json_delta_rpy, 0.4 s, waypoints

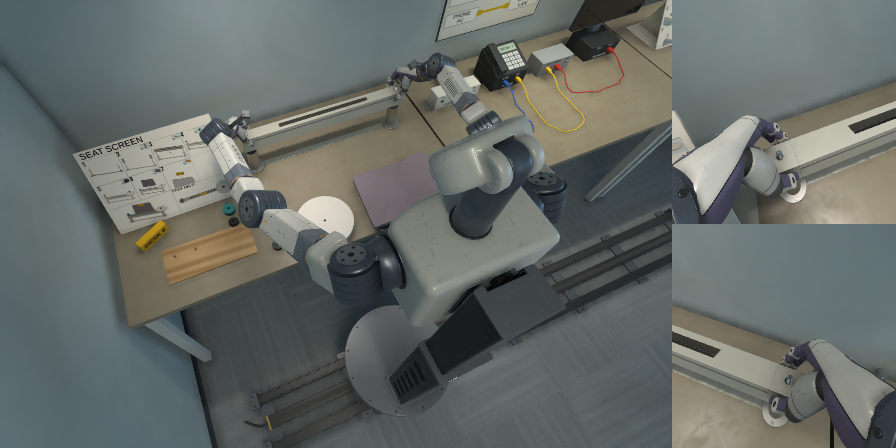R 785 -284 937, 0 44 -90, 100 0 -1, 36, tips 15 20 124, 24 71 125, 7 72 125, -10 43 56, -22 42 51. L 788 282 935, 0 -44 -90, -100 0 0, 36, tips 15 -20 124, 24 -71 125, 7 -71 125, -10 -43 56, -22 -41 51. Base. Camera -175 379 1962, 45 -20 -87, -40 -92 1

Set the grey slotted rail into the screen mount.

{"right": {"position": {"x": -1.1, "y": -0.8, "z": -17.8}, "rotation": {"roll": 0.0, "pitch": -0.2, "yaw": 0.9}, "grip": 0.23, "thumb": {"thumb_x": 3.0, "thumb_y": 28.5, "thumb_z": -8.3}, "index": {"index_x": -2.2, "index_y": -14.9, "index_z": -3.2}, "middle": {"middle_x": -0.6, "middle_y": -13.9, "middle_z": -4.5}, "ring": {"ring_x": -0.3, "ring_y": -0.6, "ring_z": 0.3}, "little": {"little_x": 0.7, "little_y": 0.2, "little_z": 0.8}}, "left": {"position": {"x": -0.5, "y": 0.2, "z": -17.2}, "rotation": {"roll": 0.0, "pitch": -0.3, "yaw": -0.1}, "grip": 0.23, "thumb": {"thumb_x": 3.1, "thumb_y": -30.3, "thumb_z": -9.1}, "index": {"index_x": -1.8, "index_y": 14.9, "index_z": -3.8}, "middle": {"middle_x": -0.8, "middle_y": 15.0, "middle_z": -5.1}, "ring": {"ring_x": -0.1, "ring_y": -0.3, "ring_z": -0.2}, "little": {"little_x": 0.4, "little_y": 0.0, "little_z": 0.0}}, "base": {"forward": 0.0, "left": 0.8, "turn_left": 0.0}}
